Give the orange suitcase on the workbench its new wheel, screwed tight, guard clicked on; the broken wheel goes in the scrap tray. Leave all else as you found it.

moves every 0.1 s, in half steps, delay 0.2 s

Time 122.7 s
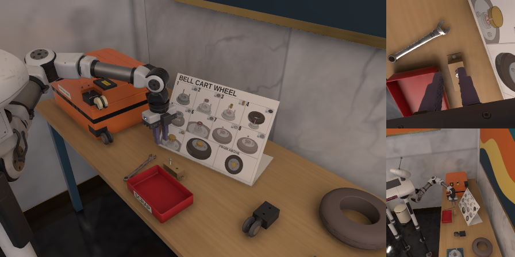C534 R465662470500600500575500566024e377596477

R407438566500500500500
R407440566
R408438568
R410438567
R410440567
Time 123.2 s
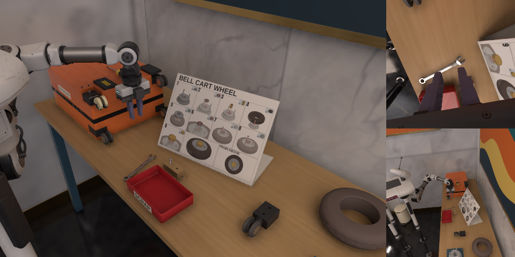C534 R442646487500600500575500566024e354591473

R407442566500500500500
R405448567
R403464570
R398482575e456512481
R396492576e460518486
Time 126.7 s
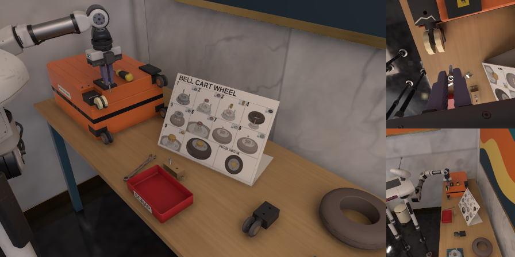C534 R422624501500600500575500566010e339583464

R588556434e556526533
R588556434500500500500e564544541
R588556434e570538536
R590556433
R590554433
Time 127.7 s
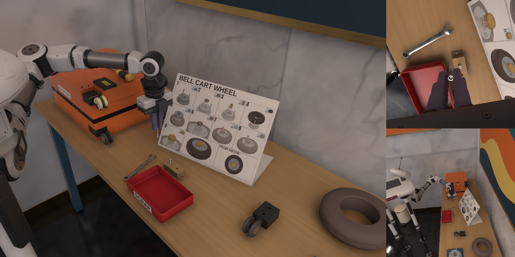C534 R466651467500600500575500566010e374591476

R557566457
R533572476e540524501
R515574489e522518500
R501550497
hold
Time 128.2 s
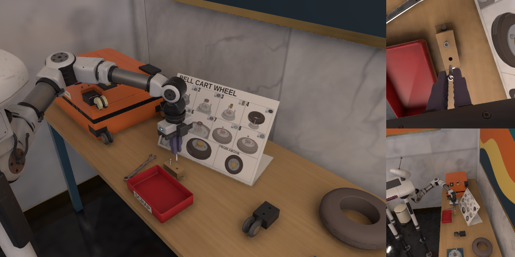C534 R481668456500600500575500566010e393598477

R500500500
hold
hold
R498502501
R499506503
R497510504
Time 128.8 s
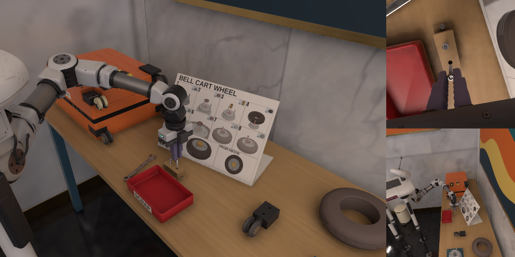C534 R481672456500600500575500566010e393599477

R498512505
R499512503
R500512500
R500512500
R500512500
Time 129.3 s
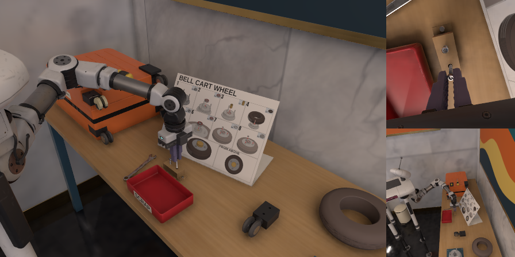C534 R481675456500600500575500566010e393601477

R500512500
R500512500
R500512500
R500512500
R500514500500500500514
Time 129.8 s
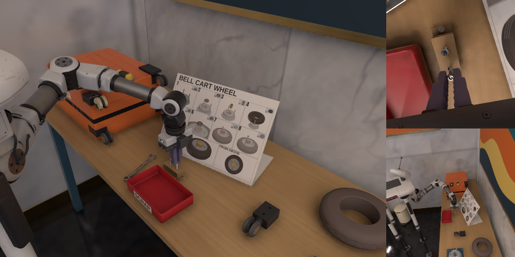C534 R480678457500600500575500566010e393602477

R500510500
hold
hold
hold
R500500500
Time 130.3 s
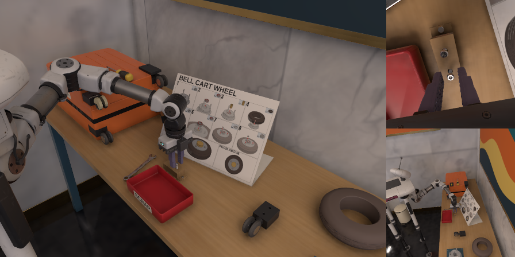C534 R481680456500600500575500566024e394603478

hold
hold
hold
R495456503
R486416509500500500505
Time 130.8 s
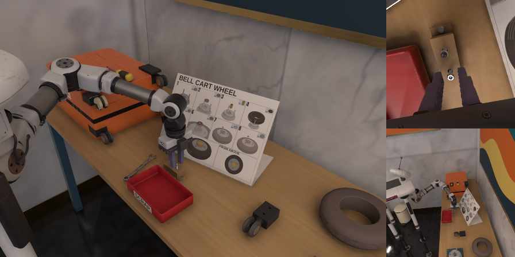C534 R481680456500600500575500566024e394603478

R460406528
R435430544500500500510
R416446557
R411448560498500501504
R409448561
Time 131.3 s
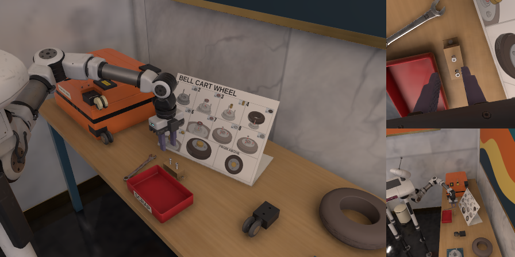C534 R471663463501600501575499566034e384595477

R410448562500500500505e405484485
R410448562e410490483
R409448561501500502504
R411450560
R411450560500500500505
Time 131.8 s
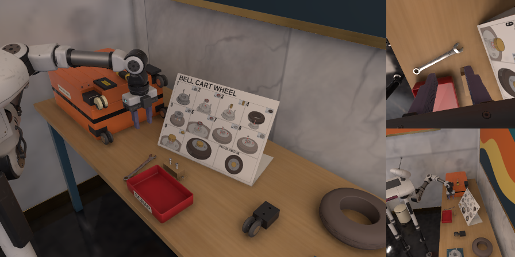C534 R449650478501600500575499566047e360590474

R411448560
R410448562498500501504
R412450562
R412454562
R409472561e453506476
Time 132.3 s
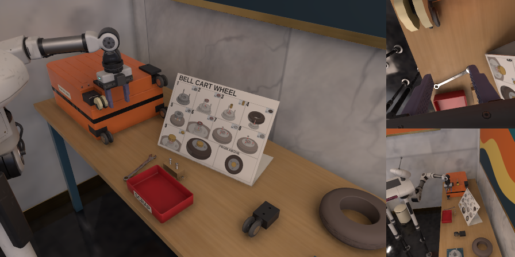C534 R427637494501600500575500566056e341587467

R416496557e456518481
R442544541e465532492
R472580520e476538500
R492588506e485540505
R498568501e492532506
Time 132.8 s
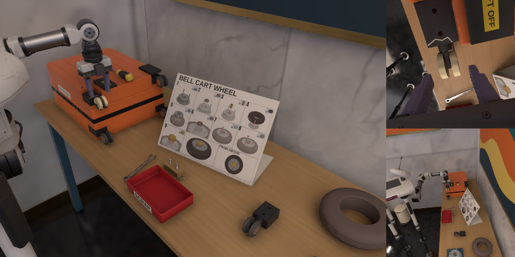C534 R408637506500600499575500566056e330590462

R500538500
hold
hold
R500498500502500499460
R500500500502500499460
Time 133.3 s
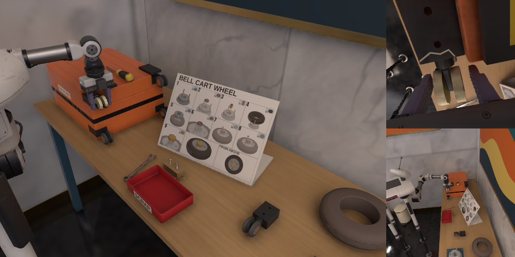C534 R408649507500600499575500566056e328596463

R500500500500500500460
hold
R500500500500500500460
R500500500
hold
